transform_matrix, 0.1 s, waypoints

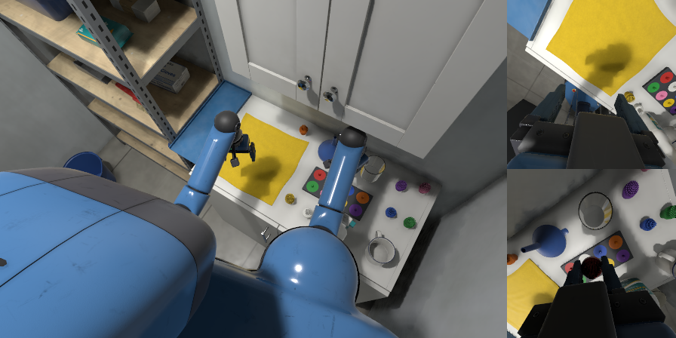R 529 -389 169, 7 -15 -99, -77 -63 4, 36. L 537 12 210, 0 0 -100, 0 -100 0, 94. Base. Camera 27 -199 1246, 40 13 -91, 7 -99 -11
right matrix: 0.632 -0.772 0.073 0.529 -0.758 -0.635 -0.150 -0.389 0.162 0.039 -0.986 0.169; gripper: 0.036
left matrix: 1.000 0.000 -0.001 0.537 0.000 -1.000 0.001 0.012 -0.001 -0.001 -1.000 0.210; gripper: 0.094
base: 0.000 0.000 0.000

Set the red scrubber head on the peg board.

right matrix: 0.634 -0.771 0.065 0.531 -0.758 -0.636 -0.147 -0.371 0.155 0.044 -0.987 0.166; gripper: 0.026
left matrix: 1.000 0.000 0.000 0.537 0.000 -1.000 0.000 0.012 0.000 0.000 -1.000 0.209
base: 0.000 0.000 -0.001
